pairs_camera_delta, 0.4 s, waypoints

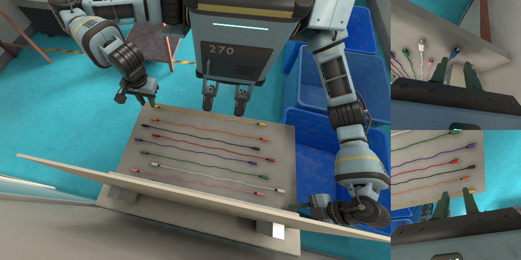R -180 -102 669, 3 43 90, -98 -18 12, 30. L 359 301 639, -55 37 75, 3 90 -43, 36. Base. Camera 765, -3 -43 -90

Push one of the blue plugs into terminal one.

R: position x=+1 y=+0 z=+0 | L: position x=-4 y=+0 z=+4 rotation rx=+0.0 ry=+0.2 rz=+0.4 grip=-5
